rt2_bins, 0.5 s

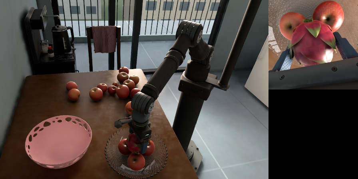R 57 719 852, 0 1 -100, 88 -48 0, 88. Camera -196 1263 1569, 38 -72 -58, -85 -52 7

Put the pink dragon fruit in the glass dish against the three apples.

0 127 128 129 128 128 128 0
